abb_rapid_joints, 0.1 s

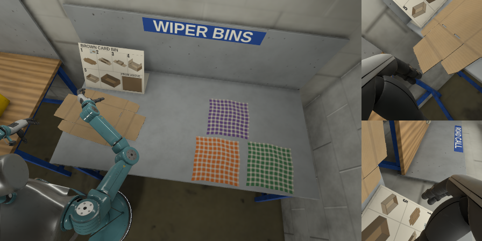R joints 68 10 -54 89 28 -53 -34, 652 41 1031, 82 -4 -57, 13 98 13, 96, tips 15 -12 123, 21 106 124, 4 106 125. L joints 3 48 13 143 44 -94 30, 388 331 936, 0 0 -100, -100 0 0, 96, tips 15 12 123, 21 -106 124, 4 -106 125. Torso joints 280. Base. Camera 140 -542 1978, 44 5 -90, 21 -98 5
T_ROB_R: MoveAbsJ [67.8,10.5,-53.9,89.1,28.4,-52.6,-34.4], vmax, fine, tool0;
T_ROB_R: g_MoveTo 96.0;
T_ROB_R: Set_thumb [15.1,-12.1,123.1];
T_ROB_R: Set_index [21.2,105.7,124.2];
T_ROB_R: Set_middle [4.1,106.3,125.3];
T_ROB_L: MoveAbsJ [3.2,48.2,13.2,142.9,43.8,-94.3,30.3], vmax, fine, tool0;
T_ROB_L: g_MoveTo 96.0;
T_ROB_L: Set_thumb [15.1,12.0,123.1];
T_ROB_L: Set_index [21.2,-105.7,124.2];
T_ROB_L: Set_middle [4.1,-106.2,125.3];
Set_torso [279.8];
Set_base [0.0,0.0,0.0];

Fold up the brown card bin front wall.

T_ROB_R: MoveAbsJ [64.7,6.8,-45.1,82.2,35.7,-64.1,-29.6], vmax, fine, tool0;
T_ROB_R: Set_thumb [15.0,-12.0,123.1];
T_ROB_R: Set_index [21.2,105.6,124.3];
T_ROB_L: MoveAbsJ [3.3,48.2,13.3,142.9,43.9,-94.3,30.3], vmax, fine, tool0;
Set_base [0.0,-0.2,0.0];
